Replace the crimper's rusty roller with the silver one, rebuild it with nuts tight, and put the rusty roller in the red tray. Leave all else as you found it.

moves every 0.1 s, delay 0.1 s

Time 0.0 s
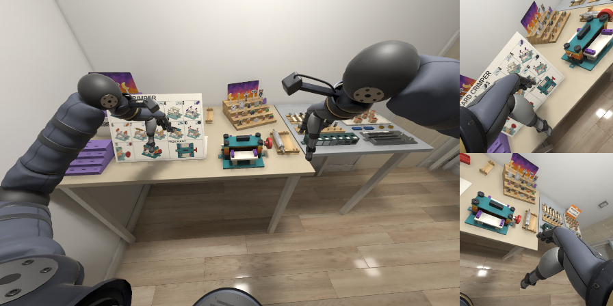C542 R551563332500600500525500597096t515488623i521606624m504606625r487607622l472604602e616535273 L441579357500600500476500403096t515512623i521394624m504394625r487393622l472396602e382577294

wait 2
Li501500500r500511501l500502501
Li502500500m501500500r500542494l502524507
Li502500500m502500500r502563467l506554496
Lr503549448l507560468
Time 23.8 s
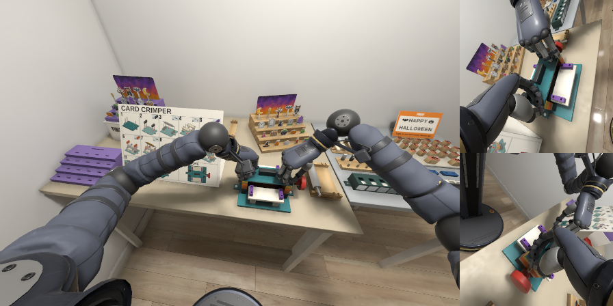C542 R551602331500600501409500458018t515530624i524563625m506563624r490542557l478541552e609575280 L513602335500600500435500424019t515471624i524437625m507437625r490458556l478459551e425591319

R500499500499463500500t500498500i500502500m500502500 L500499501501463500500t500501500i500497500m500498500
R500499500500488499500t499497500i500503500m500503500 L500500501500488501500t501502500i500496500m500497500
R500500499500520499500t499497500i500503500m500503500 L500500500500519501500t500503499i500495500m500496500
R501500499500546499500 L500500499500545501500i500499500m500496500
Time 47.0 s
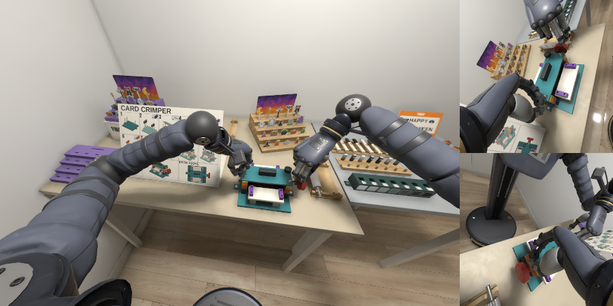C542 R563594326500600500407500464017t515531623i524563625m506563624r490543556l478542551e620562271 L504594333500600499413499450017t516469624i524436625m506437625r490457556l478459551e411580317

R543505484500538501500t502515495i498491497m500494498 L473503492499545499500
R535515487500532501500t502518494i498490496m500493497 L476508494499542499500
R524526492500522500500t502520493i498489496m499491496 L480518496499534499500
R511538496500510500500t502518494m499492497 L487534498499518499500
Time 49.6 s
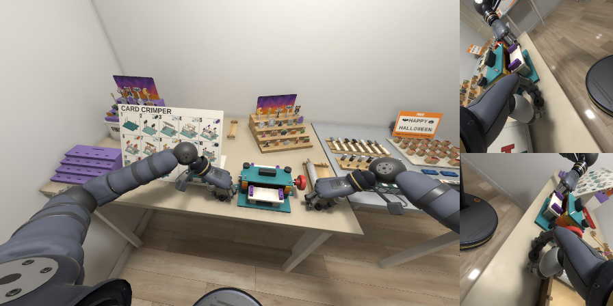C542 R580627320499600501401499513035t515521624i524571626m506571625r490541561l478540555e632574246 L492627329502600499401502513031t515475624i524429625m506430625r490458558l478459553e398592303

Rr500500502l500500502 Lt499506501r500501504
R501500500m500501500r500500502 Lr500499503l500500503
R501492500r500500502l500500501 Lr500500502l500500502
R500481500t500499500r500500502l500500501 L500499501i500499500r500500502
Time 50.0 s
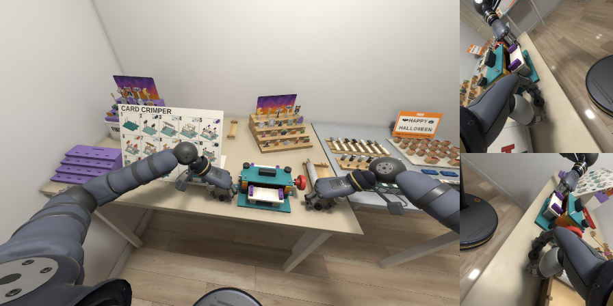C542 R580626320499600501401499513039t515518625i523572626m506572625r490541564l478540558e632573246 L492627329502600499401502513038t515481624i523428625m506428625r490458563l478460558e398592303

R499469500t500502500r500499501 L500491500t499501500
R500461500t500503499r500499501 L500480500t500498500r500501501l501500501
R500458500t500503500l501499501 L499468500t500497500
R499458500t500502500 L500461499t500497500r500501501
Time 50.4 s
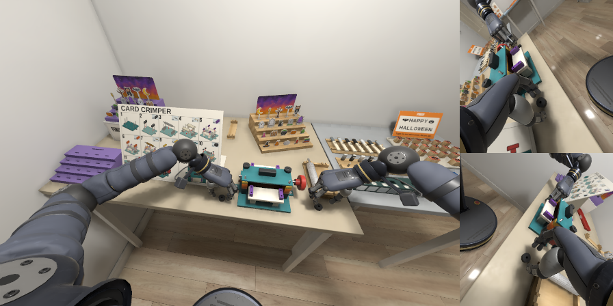C542 R580612320499600501401499513037t515520625i523572626m506572625r490540566l478540559e633568247 L492621330502600499401502513039t515481624i523427625m506428625r490459565l479461559e398589305

R496461504500503500500t500501500e500485507 L501458500t500498500
R491466508500508500500t500502500i500499500e499487508 L501458501
R484477513500520500500t500501500i501500500e500491503 L506460505500503500500
R478489518499533500500e500493502 L514465512500508500500i500499501m500499501
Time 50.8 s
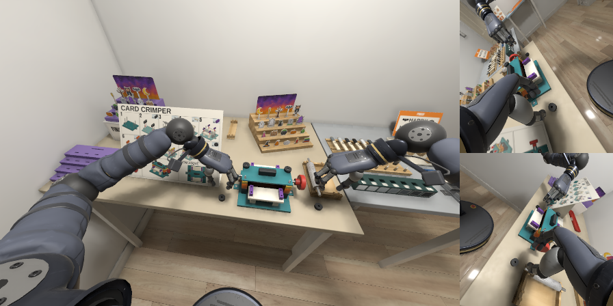C542 R577596323499600502403499523035t515522625i523571626m506572625r490540566l479539560e633563249 L492602330502600499401502513036t515479625i523427625m506428625r490460566l479461560e401583311

R474496522499540500500e498492507 L528478523500517501500t500494499i500502500m500502500
R471500525500542500500 L539492531500524501500t500499500i500501500m500501500
R470501527500542500500i499500500 L541499532501525501500
R469501526500541501500 L536501528501522500500m500499500
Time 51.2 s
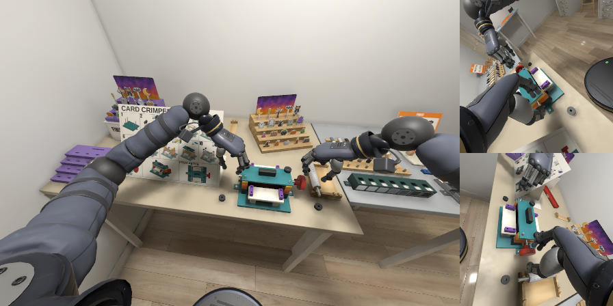C542 R565595332500600500432500574035t515522625i524572626m506572625r490540566l479539560e630560256 L506595341500600499409501540033t515477624i523428625m506429625r490460566l479461560e424579323

R471500523500538500500 L524504519501516500500
R474500520500534500500 L513508511501509500500
R481504514501524500500 L505507506
R490509507501513500500
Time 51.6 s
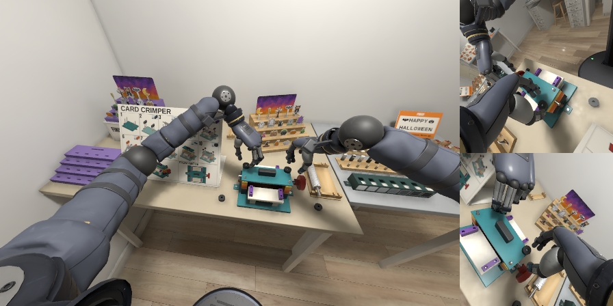C542 R554595342499600500479500598035t515522625i523572626m506572625r490540566l479539560e622559270 L515597348500600499419500559035t515478624i523428625m507428625r490460566l479461560e437577326

R497508502500505500500 L500501499501500500500
hold
hold
R499500500
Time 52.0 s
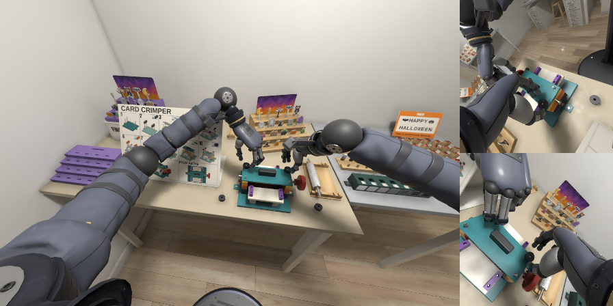C542 R552597343500600500487500599035t515522625i523572626m506572625r490540566l479539560e620560271 L515597348500600500419500559035t515478624i523428625m507428625r490460566l479461560e436578326

hold
hold
R501505500500496500500 L500505500500495500500
R502510500500492500500 L499510499500491500500
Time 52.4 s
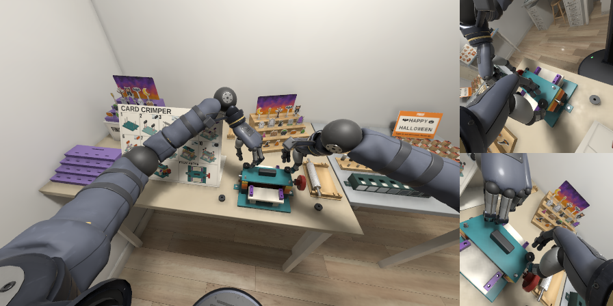C542 R552598343500600500486500599035t515522625i523572626m506572625r490540566l479539560e621560271 L515598348500600500418500558035t515478624i523428625m507428625r490460566l479461560e436578326

R502513500500490500500e504504494 L498512499500489500500
R501512500500491500500t500505500i500495500m500496501e504501495 L499511499500490500500t500495500i500504500m500504500
R501507500500495500500t500506500i500489500m500489501e502502497 L499507499500494500500i500511500m500511500
Rt500506500i500494500m500490500 Lt500495500
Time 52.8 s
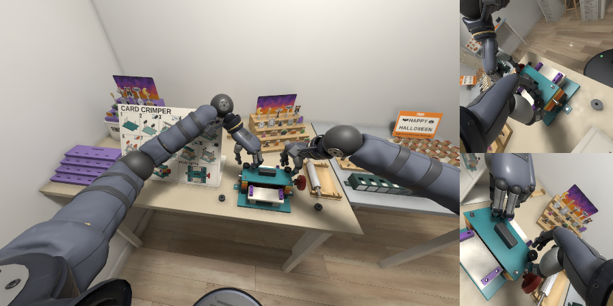C542 R553602343500600500473500596030t515524625i523569626m506570626r490540566l479539560e622561269 L515602348500600500411500545030t515476625i523430625m506430625r490460566l479461560e432581324

Rt500505500i500495500 Lt500495500i500505500m500505500
Rt500505500i500499500 Lt500496500i500502500m500499499
Rt501519494i499488496m500491496r500500498l500500499 Lt500499500m500502499
Rt504536483i497479492m499483491r500500497l500500497 Lt502481494i499510497m499512496r500500499l500500499
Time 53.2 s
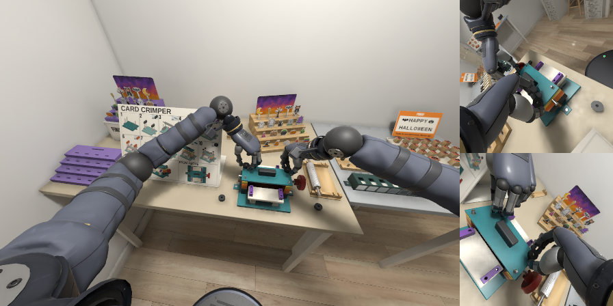C542 R553603343500600500473500596019t515529625i524565626m506562625r490540566l479539560e622562269 L515603348500600500410500545020t515471625i524438626m507434626r490460566l479461560e431582324

Rt505538481i497477491m499482491r500500497l501500497 L500500500t504465484i497519492m499521491r500500497l500500497
R500499500500497500500t503532486i497481493m500487494r500500497 L500500500500497500500t504468485i497517493
R498499500500481500500t502524490i496485494m501492496r500500497l501501497 L500500501500482500500t503472489i497514495m499518493r500500497l501499497
R497500499500465500500t501516495i496490497m500495498r500500497 L501499503500466500500t504471488m498519492r500500497
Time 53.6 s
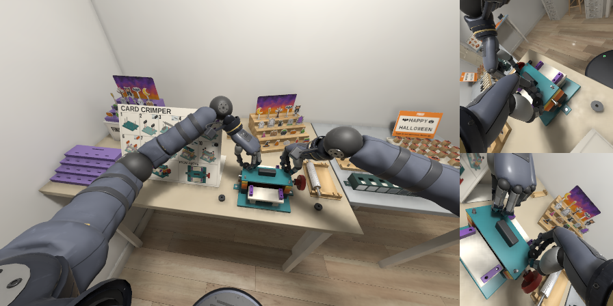C542 R553603343500600500467500594015t516531624i526563625m506559624r490540562l479539556e623562268 L515603348500600500408500540016t514469624i524441625m508436625r490460563l479461557e429582324

R497500499500458500500t499511496i498492497m500498499r500500497l500500498 L500499503500458500500t506470487l501499498
R496500499500456500500t496509497i499492498m500499500r500500497l500500498 L500500503501456499500t509473489i498511495m498516493r500500497l500500498
R496500499500456500500t493508497l500500498 L500500505501455499500t510479493i498506498m497513495l500500498
R495500498499455501500t497513496i498484495m501498499r499501498l500501498 L499500506501455500500t506486496i499500500m498511496r500499497l500500498
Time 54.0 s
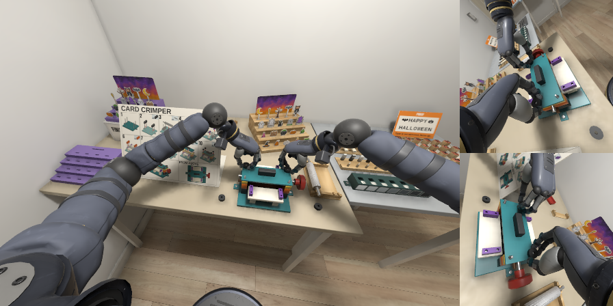C542 R553603344501600501419500559014t517533623i524567626m505556624r491540559l479540553e620564270 L515603347500600499402500481013t512469624i524445623m508436626r490460560l479460554e421584321

R495500497498455500500t499522491i497478492m501496497 L498499506501455500500t507488497i499499501m498509497l500499498
R495500495499454500500t501516494i498483494m500497498 L498499504501455500500t506491498m499507498
R497500494499454500500t502504499i500495499m499500500r501500500e473497527 L498500502501456500500t502496499i499503499m500502499r500501501l500500501
R498500494499458500500t502498501i501502501m500503502r501499501l500499501 L500500499500459500500t500500499i499504498m501497500
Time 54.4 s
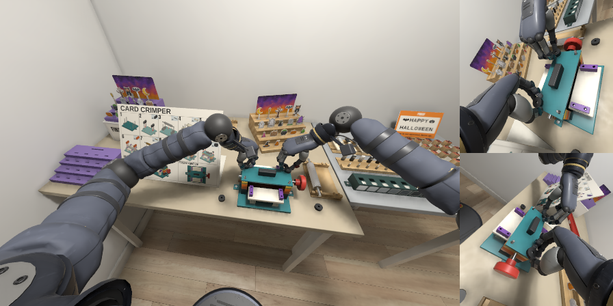C542 R553603344500600501400500497011t515533623i522566626m506552621r490541557l479540552e611565280 L515603348500600500434500425017t512471624i525439626m506438625r490459557l478459552e425585321

R499499495499473499500t501498500i501504500m500506502 L500499498500474501500t501501499i499502498m501496500e517497506
R498500495499493499500t500497500i501504500m500508502 L500499499501495501500t502502500i499500499m500495500
R498500494499522499500t499496500i501504500m500510503 L499499499501523501500t501503500i500498499m500495500
R498500495499546499500t499494501i501504500m501519504r500500502l500500503 L499499498500547500500t502504500i500492500r500500502l501501502
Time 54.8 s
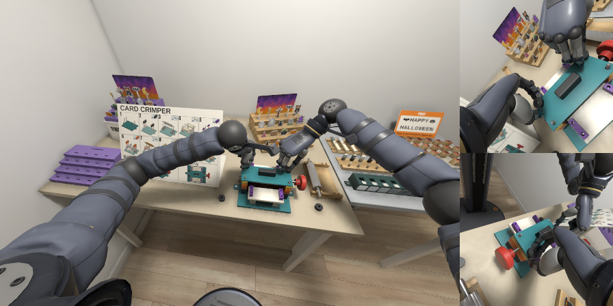C542 R552602344500600501404500473016t517530623i523570626m505553621r491540558l478539553e609565281 L515603348500600500454500411023t512474624i524439625m507432625r490460559l478459553e427584322

R499500496499553500500m501520504r499501505e534498466 L500499498500554500500t503504501i500490500l501502503e474492495
R500500497500551500500i500500499m502516502l501499503 L500499499500552499500t503502501i499492501m499500500r500499504
R501500499500549500500t499498500i500498499m501503500r500500502l501499503 L500499500500549499500t502500501i499497501r500499504l500501503
R500500500500546501500i500497500m500497500r500500502 L500499501499546499500i500501500
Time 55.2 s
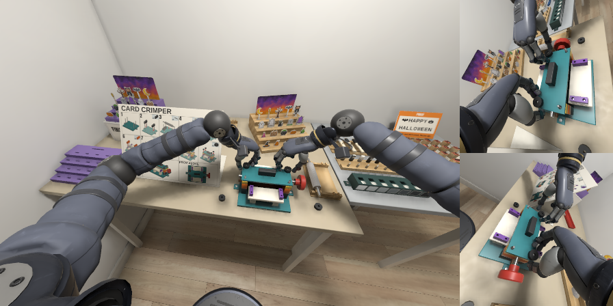C542 R552603344501600500412501547034t516525624i524572625m506575625r490540563l479539556e621563270 L515603348499600500405499468033t515477624i524429625m507430626r490460562l479461556e421581322

R500500499500544501500t499504500i500497500m500497500r500500503l500500503e508496490 L500499501499544499500t500496500i500503500m500504500r500500503l500500503
R500500499500545500500i500495500m500495500e499513499 L500500500500545499500t500494500i500505500m500505500
R499500500500546500500i500495500m500495500e489530508 L500500500500547499500t500494500m500505500
R500500501501539500500t500503500i500495500m500495500e486527511 L500500500500539499500t500496500i500505500m500503500
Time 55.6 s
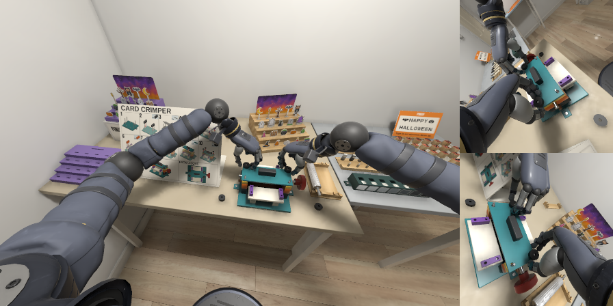C542 R552602343500600500461501592026t515528624i524568625m506569625r490540566l479538559e621568269 L515602348500600500407500535024t515473625i524432625m506434626r490460566l479461559e430579325

R501500501501521500500t500499500i500499500m500498500 L500499500500520500500t501489497i500505499m500506498r500500499l500499499
Rt501511497i499496498m500496498r500500499l500501499 L500499500t503472489i498513496m499513494r500500497l501499498
Rt503527490i498489496m499489495r500500497l501501498 Lt504464483i498516494m499517491l501500497
Rt505539481i498482493m499483492l501500497 Lt502470487i498511496m499515493r500500497l501500497
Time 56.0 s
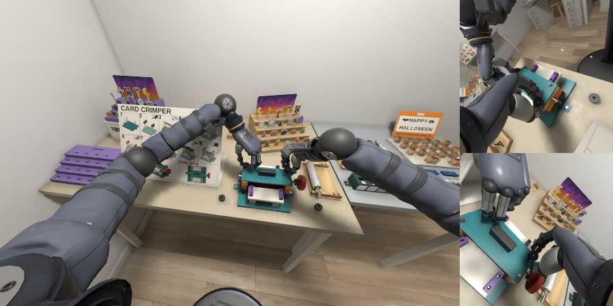C542 R553602343500600501487499599020t514529624i523563624m506564624r490540565l479539559e619571270 L515603348500600499419500559016t516469624i523438625m506436625r490460564l479461558e435578326

Rt506536483i498484494m499487494l501500498 Lt501475490m500514494r500500497
Rt504521493i499492498m500496498r500500501l500500501 Lt501479493i499508498m500511496r500500497l500500498
Rt502501499i499502500m500505501r500500502l500500502 Lt500484495i500505499m501509497r500500497l500500498
Rt501493501i500507501m501509502 Lt500488497i500503499m500507498l500499498
